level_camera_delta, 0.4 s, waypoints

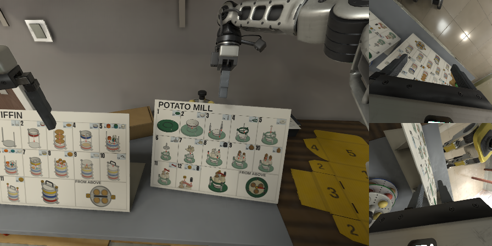R 114 218 447, -7 90 -43, -15 -44 -89, 36. L -292 168 210, 0 100 0, -91 0 -42, 110. Base. Head -25 36. Camera 521, 0 59 81, 100 0 0

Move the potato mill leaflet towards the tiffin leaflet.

R497555494491499502500 L500500500 B500500500 E500500
